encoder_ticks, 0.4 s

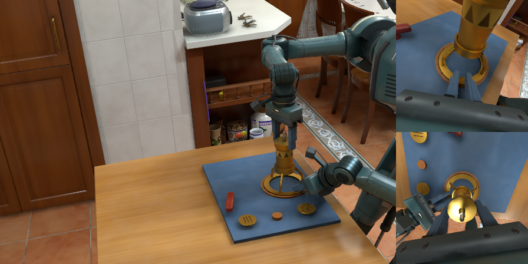R joints 89 15 -84 94 -90 96 59, 430 -2 983, 0 0 -100, 34 -94 0, 58. L joints 14 39 -39 121 -126 51 -17, 404 49 854, 37 -72 -59, -89 -46 0, 14. Torso joints 387. Base. Camera 882 1277 1705, -14 -88 -45, -98 20 -9
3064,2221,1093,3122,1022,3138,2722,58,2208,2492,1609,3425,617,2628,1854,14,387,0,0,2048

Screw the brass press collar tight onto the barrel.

3063,2221,1095,3123,1020,3140,3320,47,2209,2490,1603,3417,612,2637,1855,14,386,0,0,2048
